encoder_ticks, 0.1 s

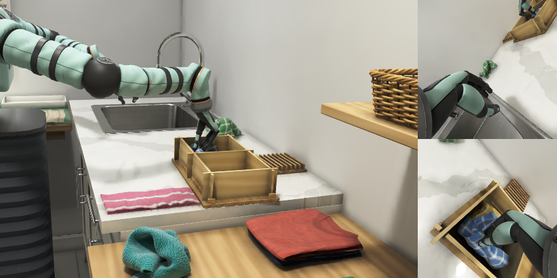R joints 61 43 -53 62 91 -91 57, 574 -262 66, -41 2 -91, 91 -5 -41, 0, tips 10 31 106, 14 43 106, 6 43 108. L joints 47 68 -59 128 47 -65 80, 450 180 124, 20 -7 -98, -92 34 -21, 27, tips 12 -19 105, 18 -58 105, 3 -58 105. Torso joints 362. Base. Camera 167 -1450 443, 33 90 -27, 94 -34 3
2740,2534,1450,2754,3087,1010,2701,0,10,31,106,14,43,106,6,43,108,2579,2827,1377,3500,2579,1308,2963,27,12,-19,105,18,-58,105,3,-58,105,362,0,0,2048

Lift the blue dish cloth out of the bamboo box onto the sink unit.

2739,2538,1451,2763,3085,1010,2706,1,14,54,99,17,29,100,4,33,103,2579,2826,1377,3500,2579,1308,2963,26,12,-20,105,18,-59,105,3,-59,105,362,0,0,2048
